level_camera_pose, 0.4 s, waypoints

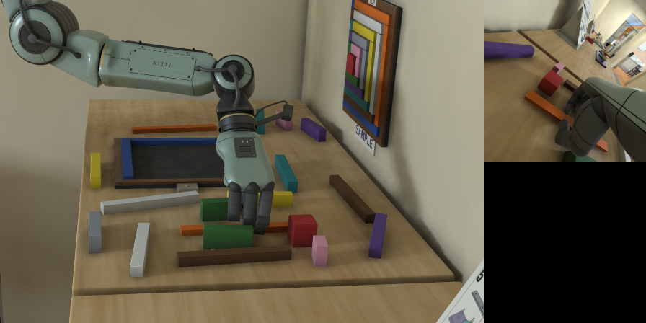R 42 546 1218, 0 100 0, 18 0 -98, 5, tips 22 37 129, 24 70 131, 8 52 85, -14 48 75. Base. Camera 542, 1 33 94, 100 -5 0
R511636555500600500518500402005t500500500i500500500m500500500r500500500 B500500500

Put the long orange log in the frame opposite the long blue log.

R511635555500600500518500402000t500507497i501493497m500500494r500501496
